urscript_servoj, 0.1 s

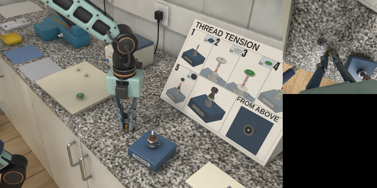R joints 23 55 21 81 -23 49 -66, 603 -96 27, -1 0 -100, 95 -31 -1, 16. Torso joints 379. Base. Camera 551 -778 621, 12 81 -58, 99 -15 0
servoj([0.4012, 0.9546, 0.3707, 1.4165, -0.4045, 0.8518, -1.1544])
rq_move(225)
set_torso([0.379])
set_base([0.000, 0.000, 0.0000])

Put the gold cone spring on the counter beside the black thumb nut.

servoj([0.3989, 0.9639, 0.3674, 1.4148, -0.4069, 0.8441, -1.1529])
rq_move(231)
